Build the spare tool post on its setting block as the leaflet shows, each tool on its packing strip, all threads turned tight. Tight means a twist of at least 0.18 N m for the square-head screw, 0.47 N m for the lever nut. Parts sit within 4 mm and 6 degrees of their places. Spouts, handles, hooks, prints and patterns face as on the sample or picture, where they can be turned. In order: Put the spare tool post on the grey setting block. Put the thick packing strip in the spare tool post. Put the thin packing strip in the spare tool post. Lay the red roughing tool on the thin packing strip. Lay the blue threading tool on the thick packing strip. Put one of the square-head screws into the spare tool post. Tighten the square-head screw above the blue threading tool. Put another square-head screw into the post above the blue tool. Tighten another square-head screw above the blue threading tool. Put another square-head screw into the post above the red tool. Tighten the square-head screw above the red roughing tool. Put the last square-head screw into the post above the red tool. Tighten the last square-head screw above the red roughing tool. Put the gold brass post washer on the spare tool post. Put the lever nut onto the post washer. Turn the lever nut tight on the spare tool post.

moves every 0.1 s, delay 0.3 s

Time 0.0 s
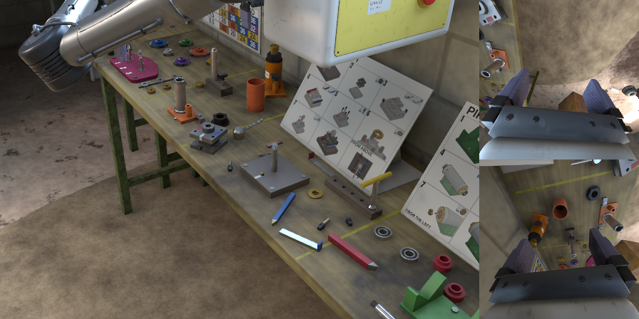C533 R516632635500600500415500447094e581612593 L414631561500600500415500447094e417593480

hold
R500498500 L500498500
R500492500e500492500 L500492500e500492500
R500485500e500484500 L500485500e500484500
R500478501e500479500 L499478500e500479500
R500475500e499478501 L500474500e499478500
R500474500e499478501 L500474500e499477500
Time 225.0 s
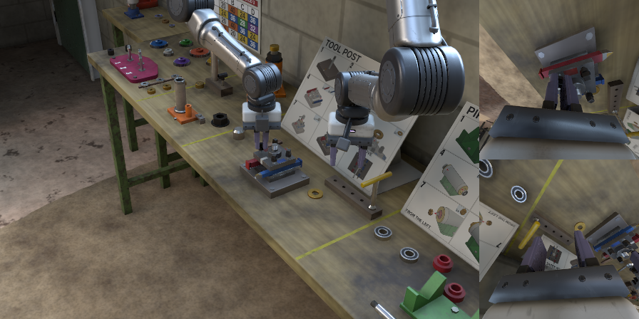C533 R560667503500600500401500514050e566584430 L513682546500600500599500489009e467607607

L500500500500556500500
L500500500500556500500
L500500500500556500500
L500500500500556500500
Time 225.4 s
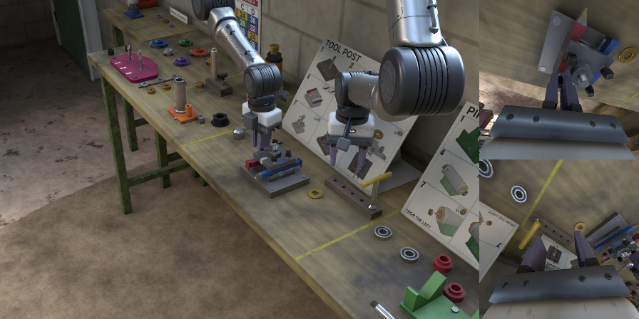C533 R560667502500600500401500514050e566584430 L513682546500600500559500419009e482609616

L500500499500556500500
L500500500500552500500
L500500500500532500500
L500500500500512500500
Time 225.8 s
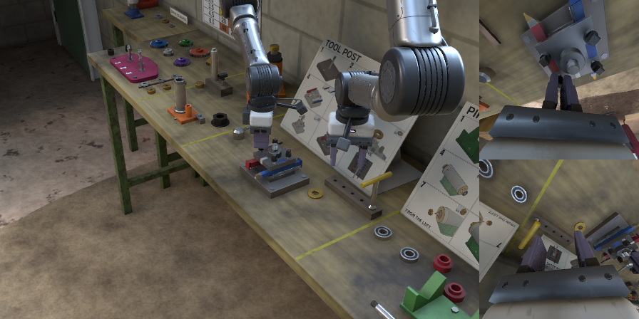C533 R560667502500600500401500514050e566584430 L513683546499600500480500402009e499608621

hold
hold
L500500500500499500511
hold
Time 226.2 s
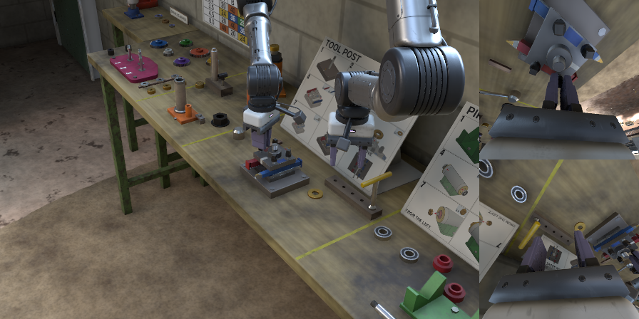C533 R560667502500600500401500514050e566584430 L513683546499600501443500418009e510607622

hold
hold
L500500499499496500500
L500500499499477500500
L500500500500456500500
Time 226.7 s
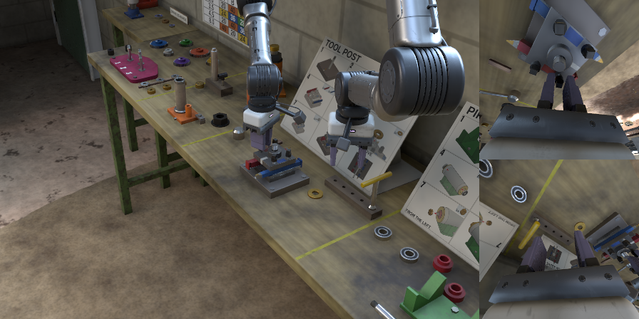C533 R560667503500600500401500514050e566584430 L513683546499600501444500417020e510607622

L499500500501446500500
L499500500501444500500
L500500500500444500500
L500500501500444499500
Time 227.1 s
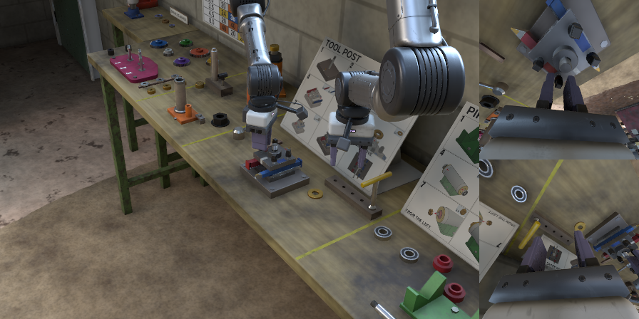C533 R560667502500600500401500514050e566584430 L513683546499600500474500404020e502608621

L500500500500444499500
L500500499500445500500
L500500500500444500500
L500500501500444500500
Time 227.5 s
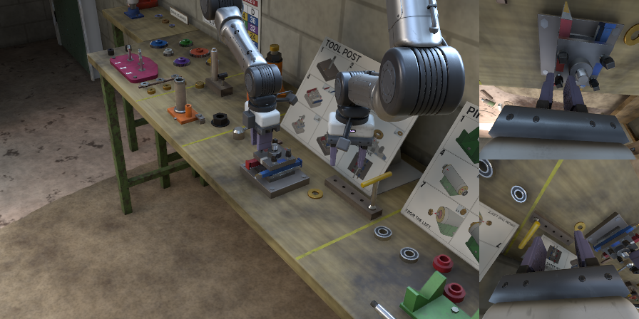C533 R560667503500600500401500514050e566584430 L513683546499600500554500416020e484609617

L499500500500445500500
L500500499501445500500
L501500499501444500500
L500500500500444500500e476492471
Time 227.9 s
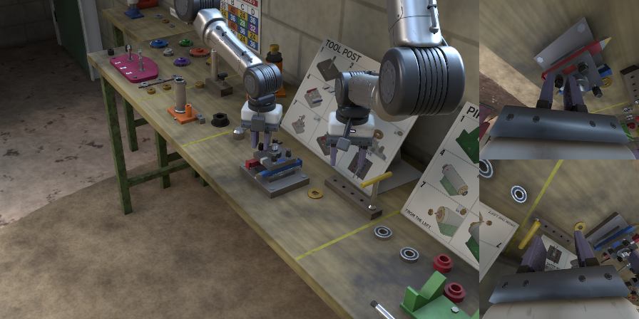C533 R560667502500600500401500514050e566584430 L513683546500600499599500484020e469607609

L500500500500444500500
L500500500500444500500
L500500499500444500500
L500500500501445500500
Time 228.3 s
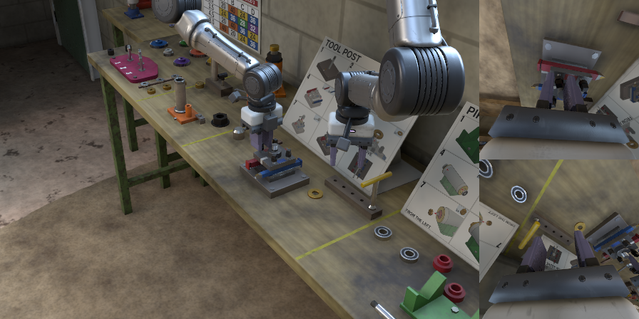C533 R560667502500600500401500514050e566584430 L513683546500600499579501562020e458604596

L500500500501445500500e488486461
L500499500501444500500
L500499501500444500500
L500500500500448500500
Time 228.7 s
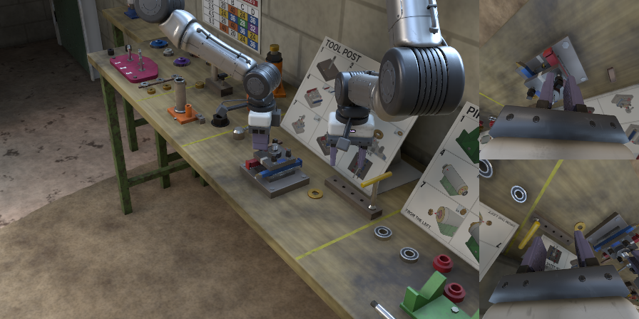C533 R560667503500600500401500514050e566584430 L513683546500600500507500600020e449599580

L500500500501468500500
L500500499501489500500
hold
L500500500500500500496
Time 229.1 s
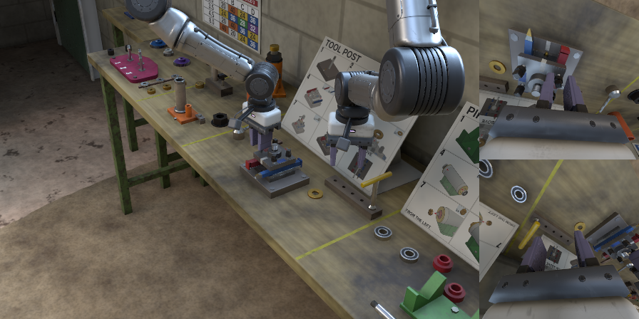C533 R560667502500600500401500514050e566584430 L513683546500600500432500574020e446592562

hold
hold
hold
L500500500500500499496
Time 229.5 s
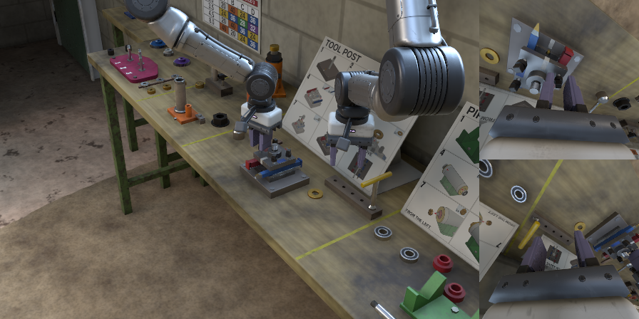C533 R560667502500600500401500514050e566584430 L513683546500600500425500566020e447591560

hold
L500500501500500500497
hold
L500500501500500500497
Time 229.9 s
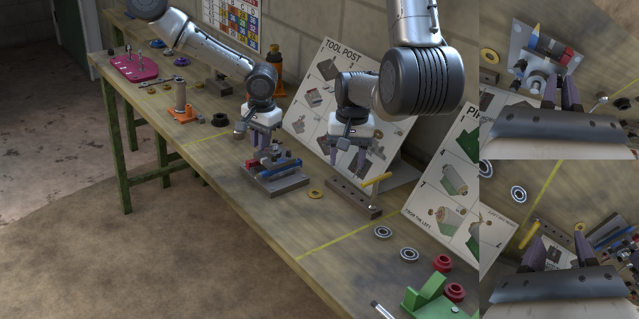C533 R560667502500600500401500514050e566584430 L513683546500600500425500566012e447591560

hold
L500500501500504500500
L500500501500523500500e500509522
L500500500500543500500
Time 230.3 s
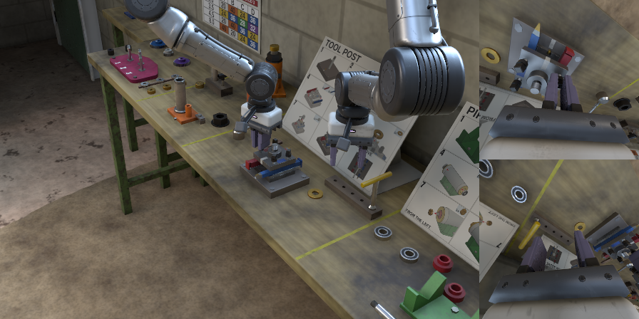C533 R560667502500600500401500514050e566584430 L513683546501600500425500566009e447591560

L500500500500553500500
L500500500500555500500
L500500500500555500500
L500500500500555500500e515515542
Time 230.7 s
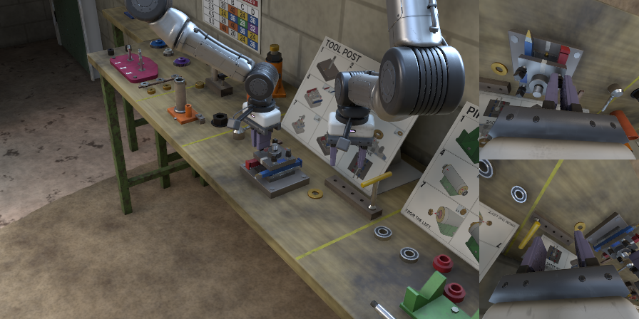C533 R560667502500600500401500514050e566584430 L513683546500600500450500587009e447594568

L500500500500555500500
L500500500500555499500
L500500500500555499500
L500500500500555500500
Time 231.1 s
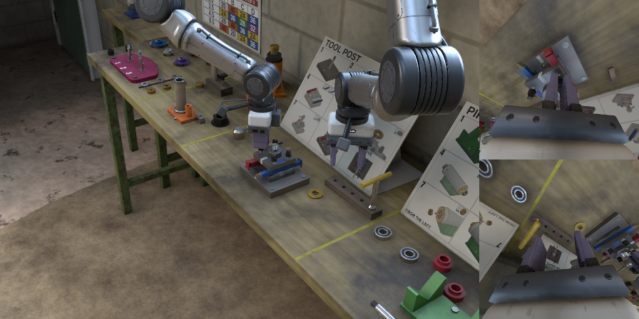C533 R560667502500600500401500514050e566584430 L513683546500600500528500596009e451601585

L500500500500554500500
L500500500500554500500
L500500500500555500500
L500500500500555500500
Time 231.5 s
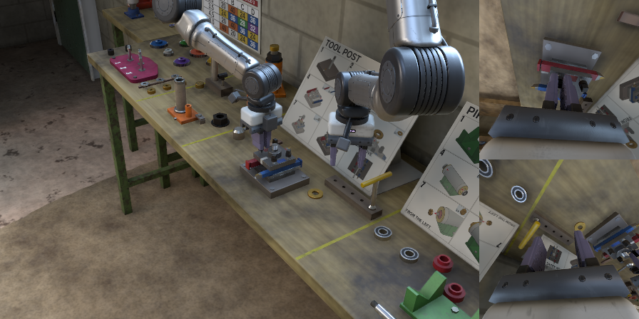C533 R560667502500600500401500514050e566584430 L513683546500600500589500545009e460605600

L500500500500554500500
L500500500500554499500
L500500500500555499500e538502519
L500500500500554500500
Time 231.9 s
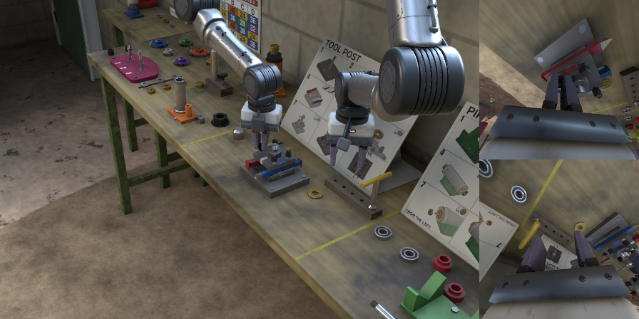C533 R560667502500600500401500514050e566584430 L513683546499600500594500466009e473608611

L500500500500554500500
L500500500500555500500
L500500500500555500500
L500500500500551500500
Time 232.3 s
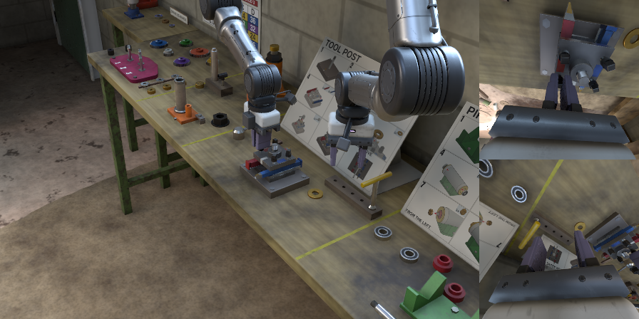C533 R560667502500600500401500514050e566584430 L513683546500600500540500408009e488609618

L500500500500533500500
L500500500500513500505
L500500500500503500505
hold
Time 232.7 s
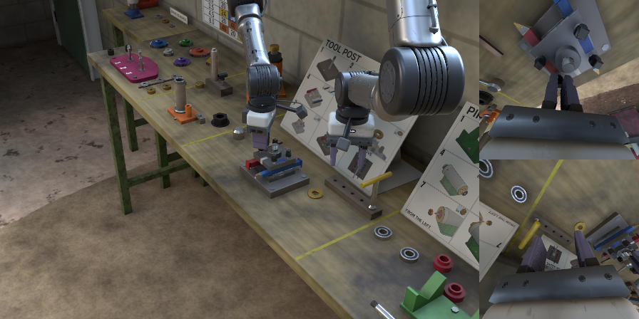C533 R560667502500600500401500514050e566584430 L513683546500600500458500409011e507607622

hold
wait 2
L500500500500500500511
hold
hold
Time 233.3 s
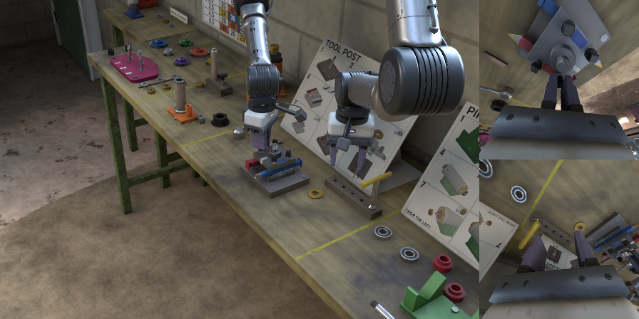C533 R560667502500600500401500514050e566584430 L513683546500600500454500411011e507607622

hold
L500497500
L500492500
L500486500
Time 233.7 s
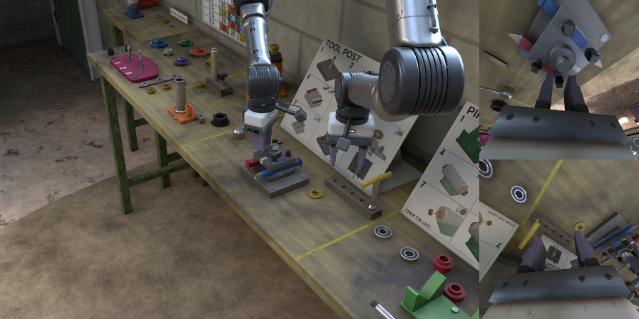C533 R560667502500600500401500514050e566584430 L513683546500600500454500411022e507607622

L500480500
L501479500
L501484500
L500490500
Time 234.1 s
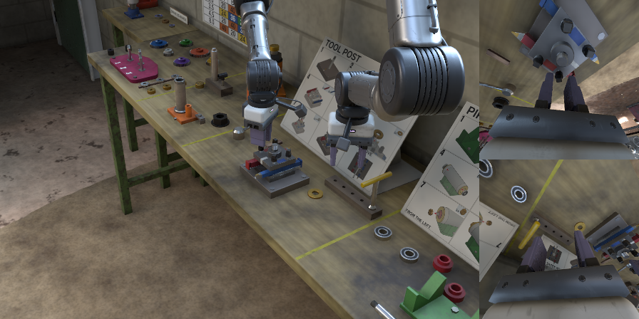C533 R560667502500600500401500514050e566584430 L513678546500600500454500411022e507607623

hold
hold
hold
R498501502500498500500 L499497501500499500500
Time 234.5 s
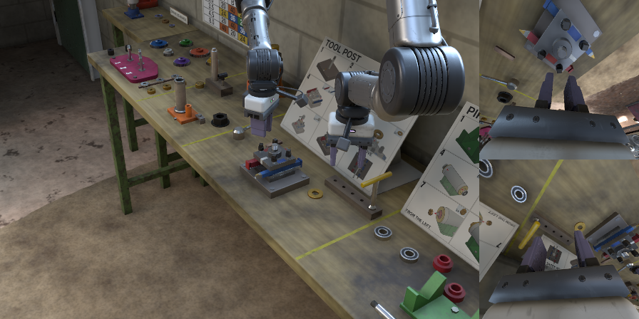C533 R560667502500600500401500514050e566584430 L513672546500600500454500411022e508606625

R497504505500496500500 L498493503500496500500
R494508510500493500500 L495489508500492500500
R492511514500490500500 L492487514500488500500
R489513517500487500500 L488487519500485500500
R488516519500485500500 L485490523500484500500
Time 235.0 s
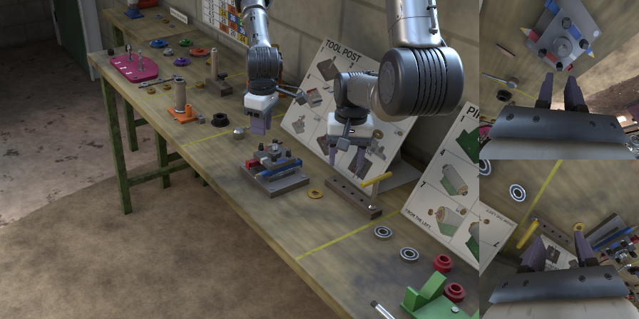C533 R559668503500600500401500511050e566585431 L513671546500600500456500410022e507606626

R488517518500485500500 L484493525500483500500
R489518518500485500500 L484494526500483500500
R489519517500484500500 L485496524500485500500
R490520516500484500500 L487498521500487500500
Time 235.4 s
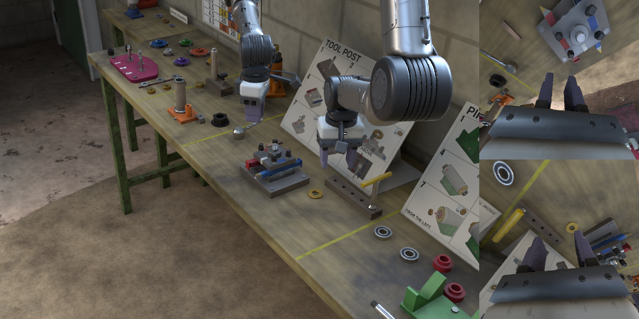C533 R555674510500600500400500493050e565591438 L508666554500600500475500403022e499603634

R491521514500485500500 L491499515500490500500
R492522512500485500500 L494500510500494500500
R494522509500486500500
R496519507500488500500
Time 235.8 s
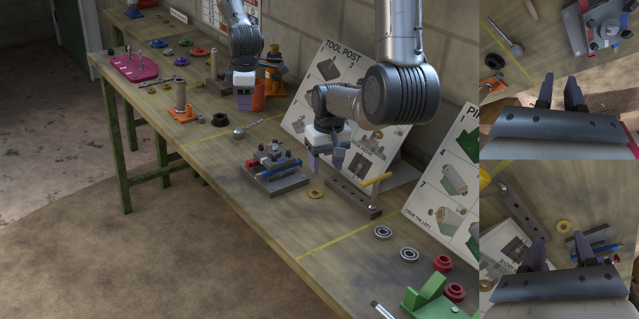C533 R551682518501600500405501470050e565597447 L502664564499600500498500400022e488598643

R498514504500492501500
R499509502500495501500 L500500500
hold
hold
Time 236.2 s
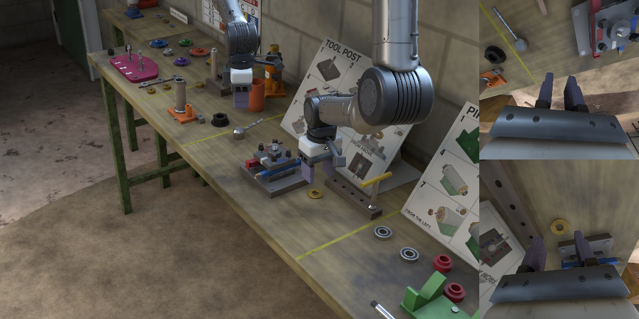C533 R548691522501600500413501451050e565602455 L500664567500600500503500400022e485597645

hold
hold
R500504499
R500509499
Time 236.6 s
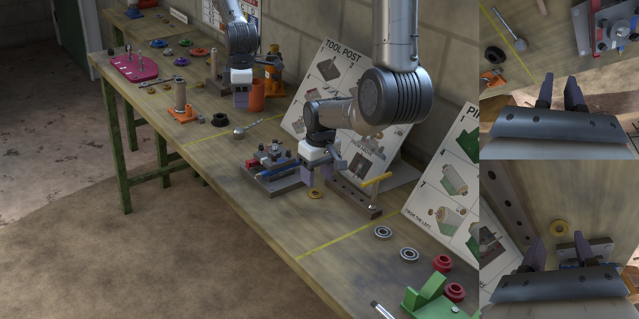C533 R548694523500600500415500447050e566603457 L500664567499600500503500400022e485597645

R500515500
R500520501
R499520500
R499516499
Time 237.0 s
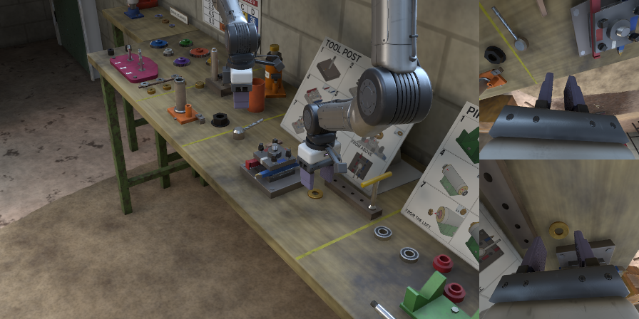C533 R548696522500600500415500447050e566603458 L500664567499600500503500400022e485597645

R500511499
R501506500
hold
hold
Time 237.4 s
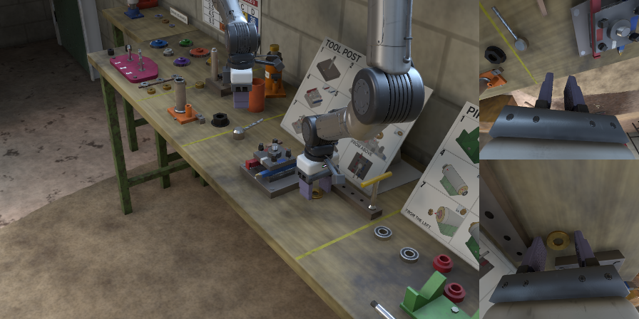C533 R547704522500600500415500447050e564605462 L500664567499600500503500400022e485597645

R500500500500500500460
R500500500500500500460
R500500500500500500460
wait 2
R500500500500500500460
R500500500500500500490
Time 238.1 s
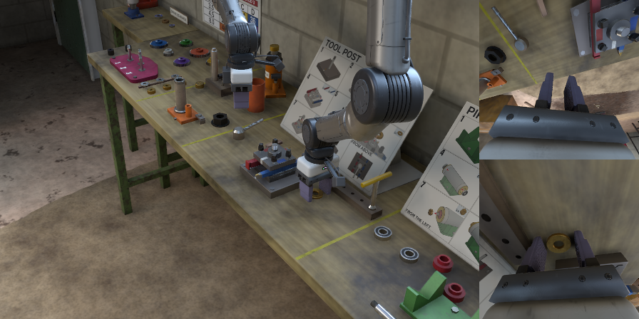C533 R547705522500600500415500447050e564605463 L500664567499600500503500400022e485597645

R500500500500500500490
R500500500500500500490
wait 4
R500497500 L500499504500498500500
R500493500 L499498509500495500530
R499485501 L497498518500491500500
R498478501 L496498525501488500500
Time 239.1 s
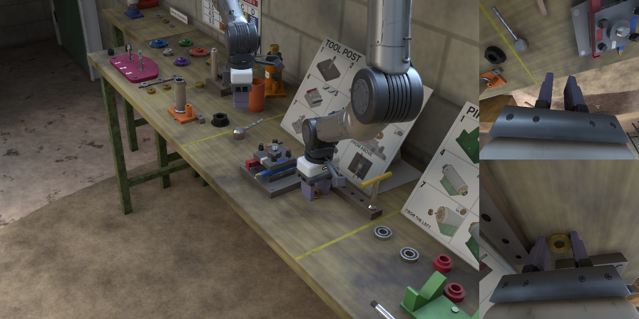C533 R547705522500600500415500447039e564605463 L500664567499600500504500400022e485596645

R496470503 L495500531501486500500
R493465505 L495502534500484500500
R488464509500501499500 L495504537500483500500
R484465512 L495505536500484500500
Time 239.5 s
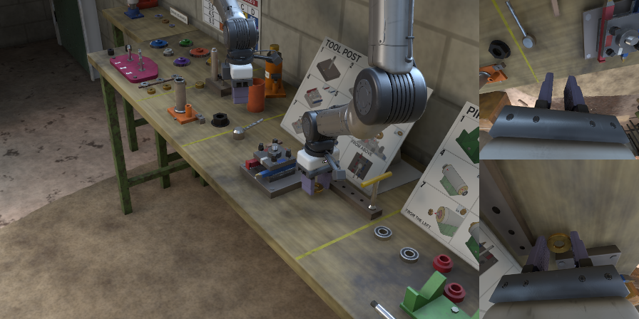C533 R547699523500600500415500447039e565604460 L500663574499600500515500401022e481593650

R478470516500501500500 L495507532500485500500
R475475519 L496508527500487500500
R470482522 L497507519500490500500
R469488523500501500500 L498505511500494500500
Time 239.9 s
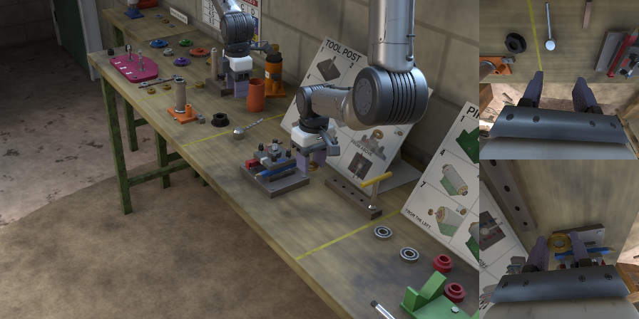C533 R542684526501600500415500448039e563602455 L498664589499600500539500408052e473583658

R471496522 L499502505
R475501519e484506520
R482503513
R490504508
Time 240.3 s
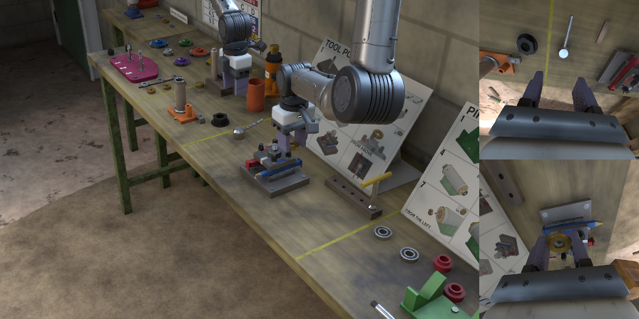C533 R531675535501600500414500449039e554604461 L496667598499600500552500415052e469578661

R495503503
hold
hold
R500501500
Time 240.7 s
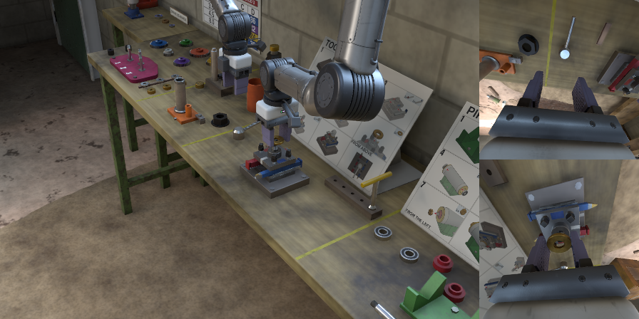C533 R523676541500600500414500449039e548606468 L496667598499600500552500415052e468578662

R500502500
R500504500
R500506500
R500506501
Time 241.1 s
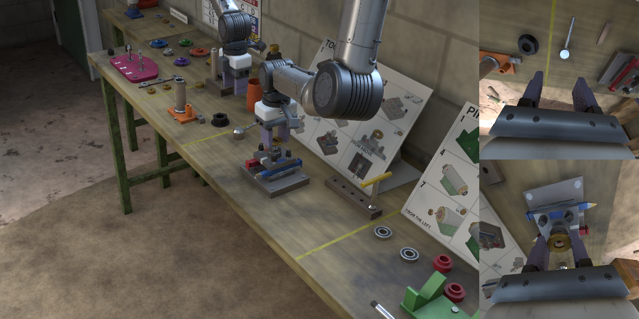C533 R522677542500600500414500449039e548606468 L496667598499600500552500415052e468578662

R500504501
R500501500
hold
hold
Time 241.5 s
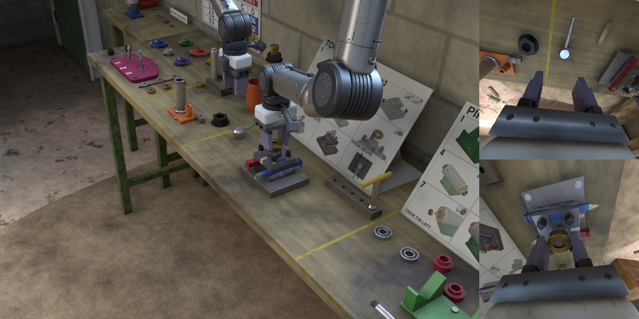C533 R522680542500600500414500449039e548607469 L496667598499600500552500415052e468578662

hold
R500501500
R500503500
R500506500
R500507500
R500506500
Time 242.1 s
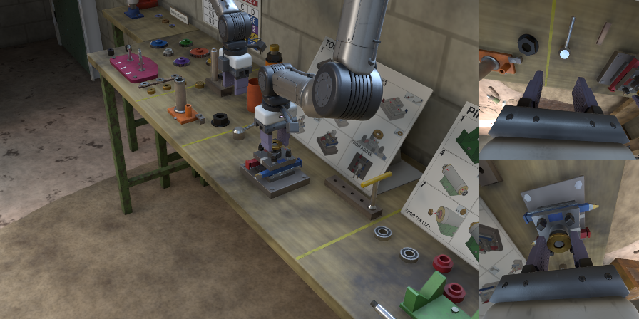C533 R522680542500600500414500449039e548607469 L496667598499600500552500415052e468578662

R500504500
R500503500
hold
hold
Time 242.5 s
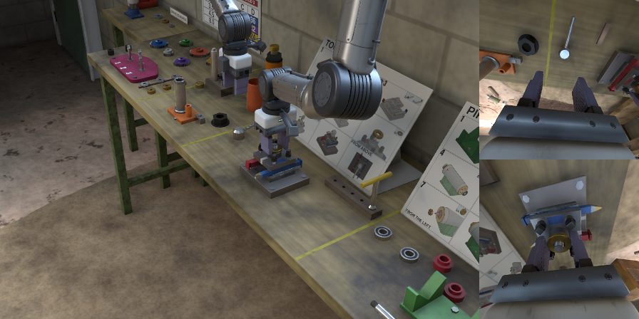C533 R522683542500600500414500449039e548607470 L496667598499600500552500415052e468578662

R500501500500500500512
hold
hold
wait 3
R500497500
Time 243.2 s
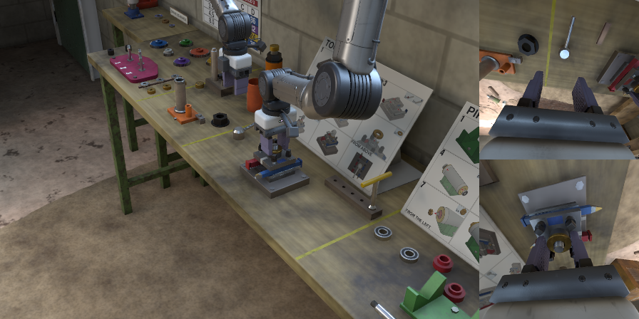C533 R522683542500600500414500449041e548607470 L496667598499600500552500415052e468578662

R500494500
R500489500
R500483499
R500478500
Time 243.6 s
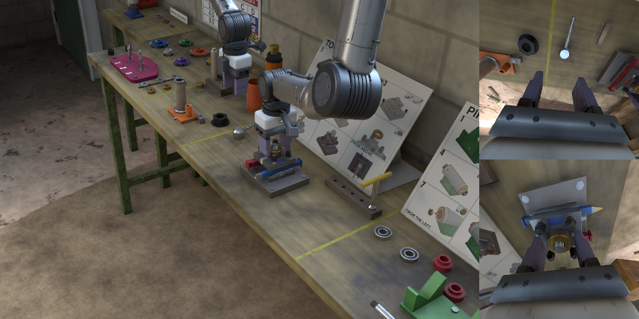C533 R522683542500600500414500449051e548607470 L496667598499600500552500415052e468578662

R500476500
R500480500
R500487500
R500493500
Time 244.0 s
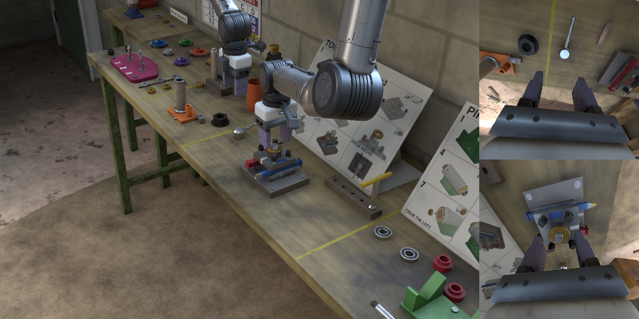C533 R522676542500600500414500449051e548606468 L496667598499600500552500415052e468578662

hold
hold
R500500500
hold
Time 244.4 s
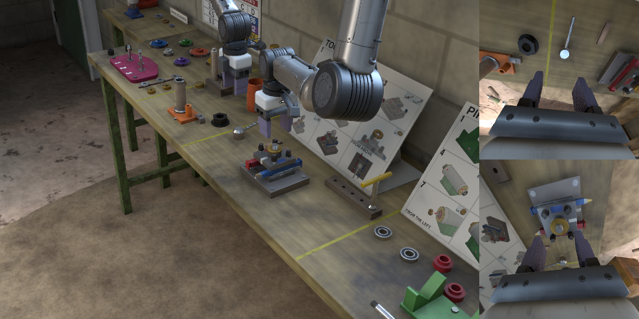C533 R522670542500600500414500449051e548606466 L496667598499600500552500415052e468578662

L501503499
L501506498
L502513497
L502521496
L503528495
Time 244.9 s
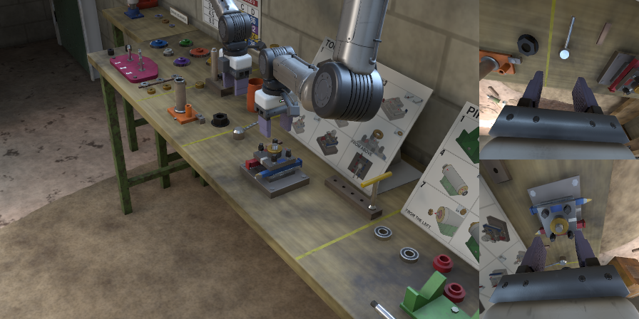C533 R522669542500600500414500449051e548606466 L497668598499600500552500415052e469578661

L503534495
L503535495500499500500
L503532496
L502524498
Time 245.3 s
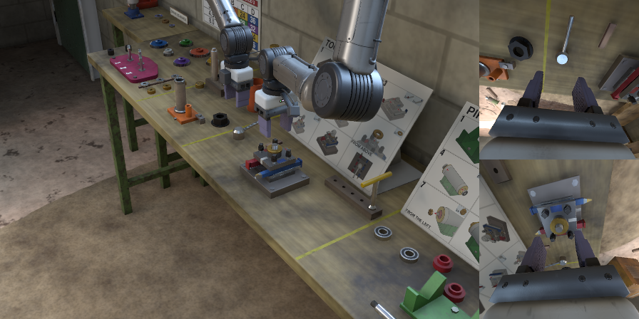C533 R522669542500600500414500449051e548606466 L497678596499600500552500415052e471583658

L500516499
L500508500
L500503500
hold
